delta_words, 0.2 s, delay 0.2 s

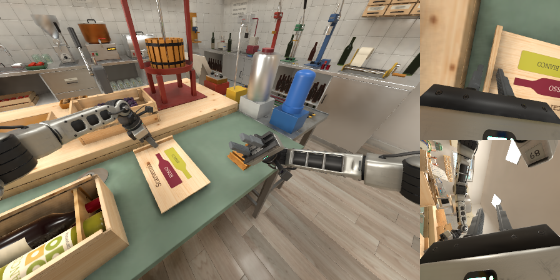R 74 229 274, -78 -55 -30, 61 -79 -12, 28. L -260 416 493, 30 93 22, 59 0 -81, 30. Base. Camera 454, 0 63 78, 100 0 0

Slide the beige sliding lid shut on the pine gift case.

R right 0 L near 1 close 30 B500500500
